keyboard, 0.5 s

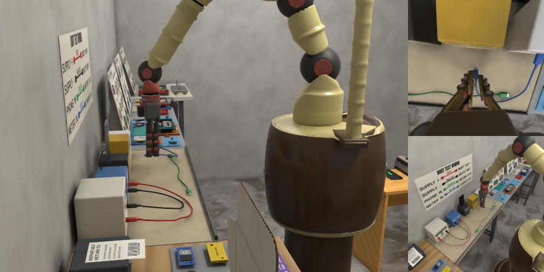R -187 477 1490, -1 100 -2, -27 1 96, 12. Base. Camera 538, 0 27 96, 100 1 0

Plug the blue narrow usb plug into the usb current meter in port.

> a18 f3 w5 e6 x12
